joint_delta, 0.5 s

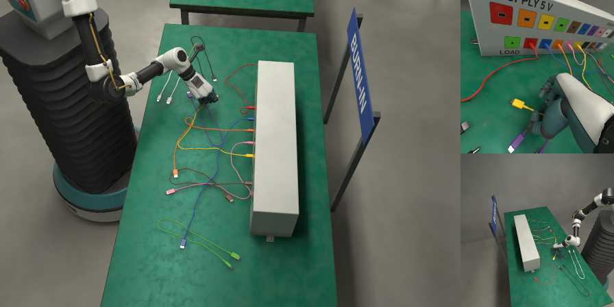R joints -25 29 102 -15 -74 120, 272 -485 31, 28 -3 -96, -13 -99 0, 15, tips 17 26 106, 17 69 108, 6 44 74, -10 40 66, -21 39 59. Torso joints 439. Base. Camera -634 -1265 1344, 46 34 -82, 62 -78 3

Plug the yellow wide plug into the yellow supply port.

R564464410475551467499t500500500i500500500m500500500r500500500l500500500 B500500500
